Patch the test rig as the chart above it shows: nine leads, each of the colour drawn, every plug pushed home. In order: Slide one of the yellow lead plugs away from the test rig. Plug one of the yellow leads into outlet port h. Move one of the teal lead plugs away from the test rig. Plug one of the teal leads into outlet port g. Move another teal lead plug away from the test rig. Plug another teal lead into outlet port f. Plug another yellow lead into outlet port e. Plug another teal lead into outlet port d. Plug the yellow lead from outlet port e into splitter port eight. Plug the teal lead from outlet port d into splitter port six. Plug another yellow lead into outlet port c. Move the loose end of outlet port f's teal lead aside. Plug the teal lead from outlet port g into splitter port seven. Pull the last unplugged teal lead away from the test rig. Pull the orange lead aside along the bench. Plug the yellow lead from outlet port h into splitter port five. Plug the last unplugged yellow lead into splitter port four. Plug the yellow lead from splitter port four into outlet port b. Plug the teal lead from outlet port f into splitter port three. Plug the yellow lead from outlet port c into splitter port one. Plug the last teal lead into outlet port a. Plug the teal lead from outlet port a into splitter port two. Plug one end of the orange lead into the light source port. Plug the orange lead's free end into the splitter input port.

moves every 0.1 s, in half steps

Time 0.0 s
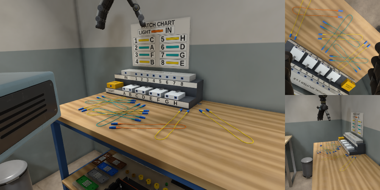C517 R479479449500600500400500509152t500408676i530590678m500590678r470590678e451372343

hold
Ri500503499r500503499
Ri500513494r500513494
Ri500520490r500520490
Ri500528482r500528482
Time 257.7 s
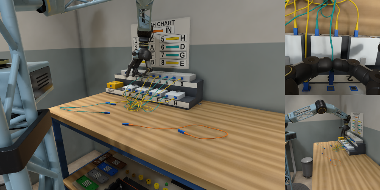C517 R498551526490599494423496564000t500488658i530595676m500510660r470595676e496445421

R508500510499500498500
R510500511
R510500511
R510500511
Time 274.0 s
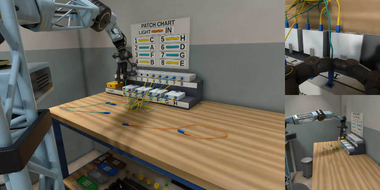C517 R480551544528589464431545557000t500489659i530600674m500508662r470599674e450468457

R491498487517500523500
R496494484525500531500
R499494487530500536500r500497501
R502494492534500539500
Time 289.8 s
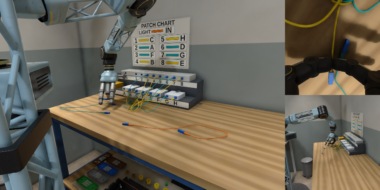C517 R449581506500599484491484402000t500488658i530602673m500508660r470603673e495458427

R446482503505496495500i500496502r500496502
R446482503505496497500e478482515
R448482502505498497500i500497501r500497501e478484515
R448486502505498497500r500497501e475484517
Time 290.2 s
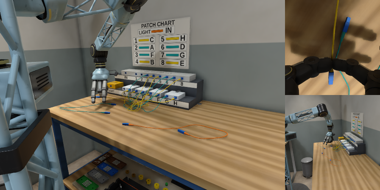C517 R438577507503599488492488401000t500488658i530597675m500508660r470599675e490454430

R446488501503498497500e473486518
R444488501503498497500r500497501e470488519
R446488503503498497500e470488519
R446490503503498497500e470488519
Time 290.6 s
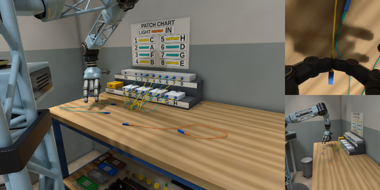C517 R427575508506599490493491401000t500488658i530594676m500508660r470595676e484451434

R446490501e468490521
R452492501502498499500e473492516
R461492501502498499500e478494513
R477496501
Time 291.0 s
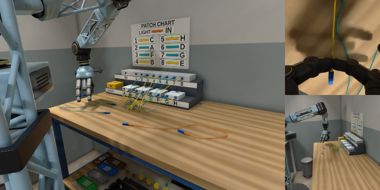C517 R418573508508599492494493400000t500488658i530594676m500508661r470595676e478449437

hold
hold
hold
hold
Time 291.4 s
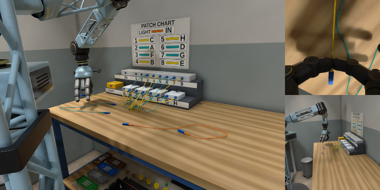C517 R416573508508599492494493400000t500488658i530594676m500508661r470595676e478449438

R512488509500514500500
R527474517502532500500
R548452530501554502500e517478480
R561440538501570502500e521474474
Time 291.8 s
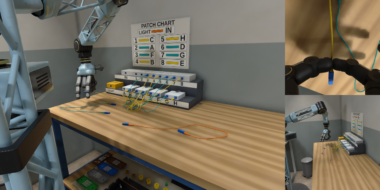C517 R420570510507599492480493402000t500488658i530594676m500508661r470595676e479446436

R572434543503580503500e519470472
R572438541503584503500e517470473
R575444537502586500500e515470475
R579454532502588500500e512472478
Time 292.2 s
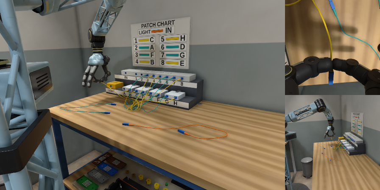C517 R436555520499600492424495435000t500488658i530594676m500508661r470595676e483440430

R579464530502588499500e510474478
R582468527502590499500e507476481
R582470527500590498500e506482485
R583474529500588500500
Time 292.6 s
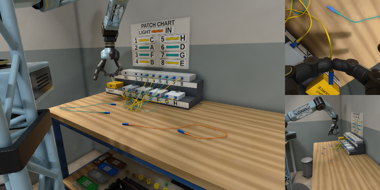C517 R453548526496600495400496493000t500488658i530594676m500508661r470595676e485435426

R584486533497588503500
R587498538495586505500
R584512545494572507500
R574522549496554507500e506558524
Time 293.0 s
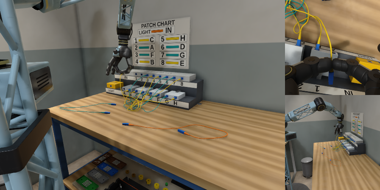C517 R470547533490599496414493550000t500488658i530594676m500508660r470595676e485439428

R555522545499530504500
R535518533
R514510518502502499500
R502504507
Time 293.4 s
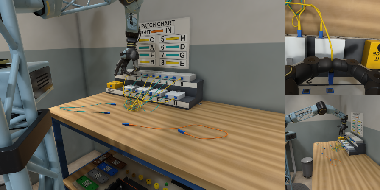C517 R478551541487599497422492562000t500488658i530594676m500508661r470595676e485448432

hold
hold
R503500505499500498500
R510500511497500495500
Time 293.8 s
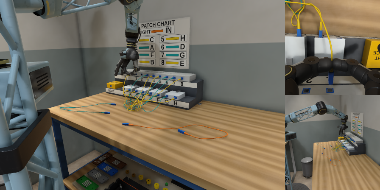C517 R478551541488599497422492562000t500488658i530594676m500508661r470595676e484448433

R509502515
R509500515
R510500511
R510500511
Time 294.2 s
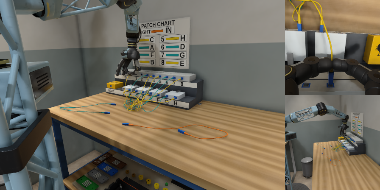C517 R480551544490599496422494562000t500488658i530594676m500508661r470595676e482450435

R508500510
R507500512
R511500513500502500500
R513500514
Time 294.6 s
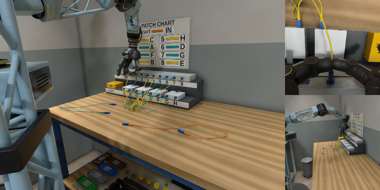C517 R482551546489599496422494563000t500488658i530594676m500508661r470595676e481453437

R515498516500498500500
R517498516500496498500
R511500513
hold
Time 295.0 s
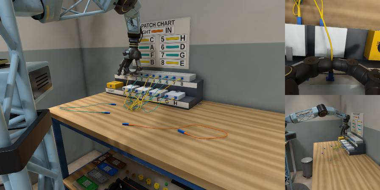C517 R483551547490599496421494561000t500488658i530594676m500507661r470594676e480455438

R510500511500500500500
hold
hold
R507500506t500518488
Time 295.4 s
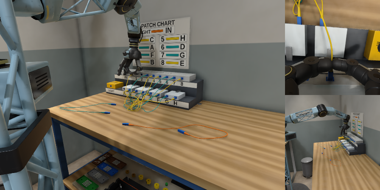C517 R483551547489599496421494561000t500488658i530594676m500507661r470594676e480455438

R504500501t500514491i500508496m500478485r500506497
R502500499t500504496i500517491m500493494r500519490
R500496498t500501499i500525485m500500499r500522487
R495482495t500497499i500517489m500505499r500522486
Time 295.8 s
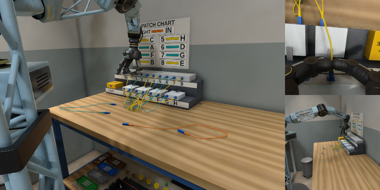C517 R483551547490599496421494561000t500488658i530606671m500508661r470606671e480454438

R489466487t500492500i500515489m500510499r500515489
R477462468500504500500t500489500m500513499
R465476448500510500500t500493500m500508500e526438455
R456498429500526498500m500503501r500501499e528428445
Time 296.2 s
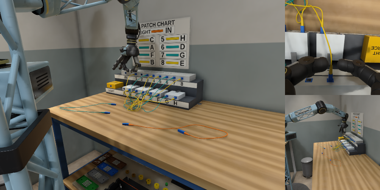C517 R478545541490599497423494564017t500479658i530624658m500519660r470623659e483444432

R446512419500540498500r500502498
R443520414499554498500m500499500
R445520416499564498500
R448522419499570496500
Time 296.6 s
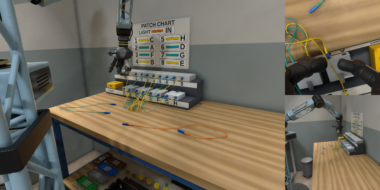C517 R469548526492600500445496584017t500479657i530624657m500519660r470623659e483427422

R449520422499574496500r500503497e463424476
R452518428497576495500e454434485
R458516436495578497500
R463518443495576497500
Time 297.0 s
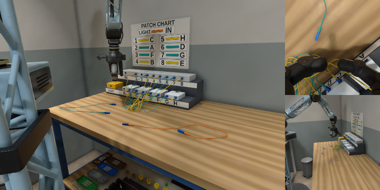C517 R458553509497600502503498600017t500479658i530624657m500519660r470622659e474412419

R466524453495572497500
R474540463495558497500
R485562478497536497500
R493570488498518500500e494532533
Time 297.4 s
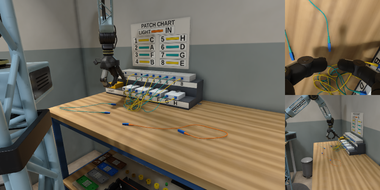C517 R453561501500600500543500590017t500479658i530624657m500519660r470622659e463408423

R497556497e504532526
R500532500e504520516
R500514500e500508506
Re500502500
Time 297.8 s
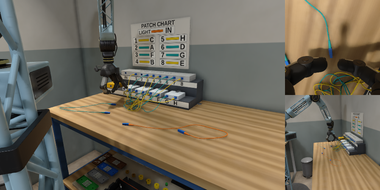C517 R453569501500600500545500589017t500479658i530624657m500519660r470622659e464413426

hold
hold
R500476500
R500454500
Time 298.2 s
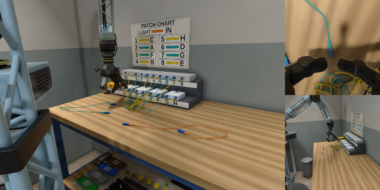C517 R453568501500600500545500589017t500479658i530624657m500519660r470622659e464412426

R499434498
R494434490
R487458476498496500500e498468473
R480496458498492501500e500482484
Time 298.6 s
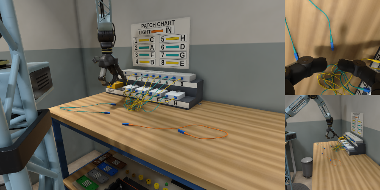C517 R452556499500600500544500590017t500479658i530624657m500519660r470622659e462404419

R470538437496490501500e499496498
R460562420496488501500
R453572408496486501500
R453574408497486503500
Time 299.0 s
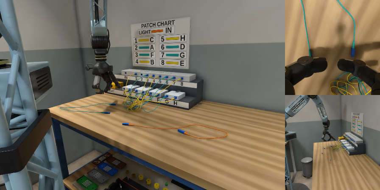C517 R444567484500600498537502593017t500479658i530624657m500519660r470622659e461404420

R462574422497488503500
R472572439498492501500
R482562465498496500500
R491546485498498500500e493528527
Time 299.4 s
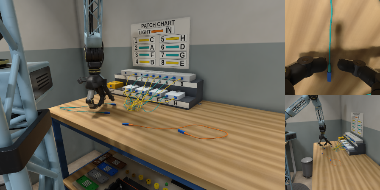C517 R438581471499600496531504595017t500479658i530624657m500519660r470622659e456408427

R499528498
R502516500
R500508498
R498504493
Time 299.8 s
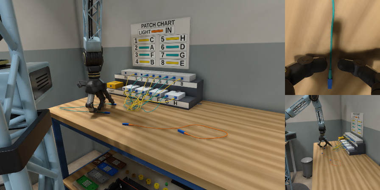C517 R438585471499600497530503595017t500479658i530624657m500519660r470625657e455411429

R498502493r500499501
R498502493r500498501
R498502493
R498504493r500498501
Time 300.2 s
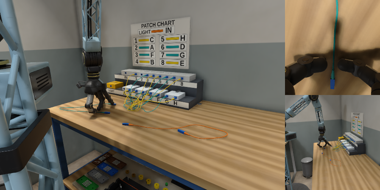C517 R437585469499600497530503595017t500479658i530624657m500519660r470623658e454410429

R498504493r500498501
R498506493r500498501
R500504494r500501499
R500504494r500505495
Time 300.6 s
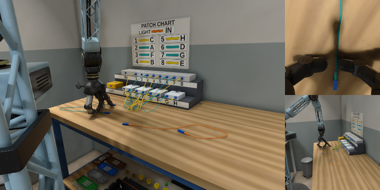C517 R437586468500600497530503595017t500479658i530624657m500519660r470618662e453410430

R500504494r500506494
R498502493r500506494
R499492496r500502496
R500480500r500502496
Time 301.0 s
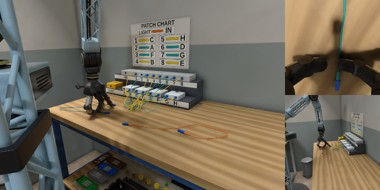C517 R436586467499600497530504595017t500479658i530624657m500519660r470622660e453410429

R503466505r500506493
R507456512r500503498
R519446538502500500500r500504498
R536440564r500501500e537486466
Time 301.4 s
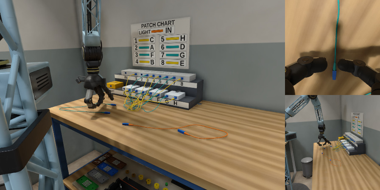C517 R438577470499600497530503595017t500479658i530624657m500519660r470625656e456405424

R543436583502500499500e542494471
R548436588502500499500r500499501e536500478
R545440585504500499500
R540448578
